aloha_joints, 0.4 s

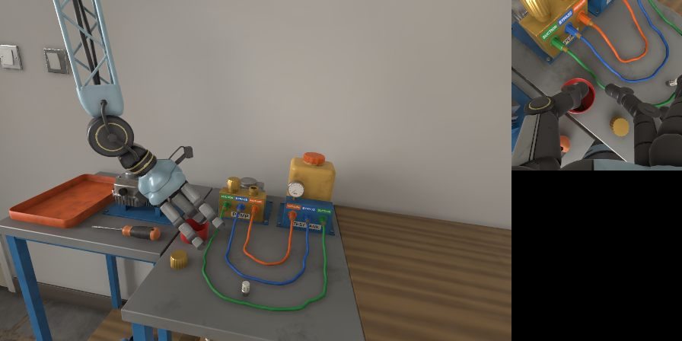R joints 11 47 -10 129 12 -34 96, 647 -274 98, 52 -39 -76, -57 -82 4, 26, tips 0 -25 176, 30 122 159, 0 24 178, -30 118 162. Torso joints 627. Camera 166 -672 457, 84 42 -35, 48 -88 8
[0.196, 0.813, -0.177, 2.249, 0.207, -0.587, 1.682, 0.17, 0.000, -0.025, 0.176, 0.030, 0.122, 0.159, 0.000, 0.024, 0.178, -0.030, 0.118, 0.162, 0.627]

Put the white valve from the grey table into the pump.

[0.348, 0.816, -0.204, 2.239, 0.095, -0.596, 1.721, 0.17, 0.000, -0.026, 0.176, 0.030, 0.125, 0.157, 0.000, 0.025, 0.178, -0.030, 0.125, 0.157, 0.628]
